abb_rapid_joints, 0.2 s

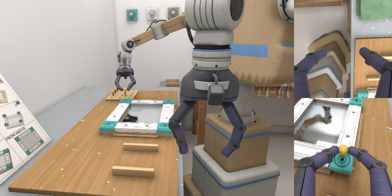R joints 59 69 -79 77 -48 47 115, 389 -347 109, 17 81 -56, 98 -21 -1, 14, tips 0 -15 146, 0 16 147. L joints 119 50 -124 114 -72 12 -53, 356 348 170, 0 0 -100, 92 -40 0, 58, tips 0 38 146, 0 -37 146. Torso joints 530. Base. Camera 540 641 374, -24 -92 -30, -96 26 -3
T_ROB_R: MoveAbsJ [59.0,69.4,-78.9,76.8,-48.2,47.0,115.3], vmax, fine, tool0;
T_ROB_R: g_MoveTo 13.8;
T_ROB_R: Set_thumb [0.0,-14.9,146.0];
T_ROB_R: Set_index [0.0,15.5,146.8];
T_ROB_L: MoveAbsJ [119.4,49.8,-124.0,114.1,-72.0,11.6,-52.6], vmax, fine, tool0;
T_ROB_L: g_MoveTo 58.0;
T_ROB_L: Set_thumb [0.0,37.7,145.9];
T_ROB_L: Set_index [0.0,-36.9,146.5];
Set_torso [530.4];
Set_base [0.0,0.0,0.0];

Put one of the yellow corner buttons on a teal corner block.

T_ROB_R: MoveAbsJ [58.9,69.3,-78.7,77.0,-48.1,46.7,115.7], vmax, fine, tool0;
T_ROB_R: g_MoveTo 0.0;
T_ROB_R: Set_thumb [0.0,-10.3,144.4];
T_ROB_R: Set_index [0.0,9.3,144.7];
T_ROB_L: g_MoveTo 57.9;
T_ROB_L: Set_thumb [0.0,37.0,145.9];
T_ROB_L: Set_index [0.0,-36.6,146.4];
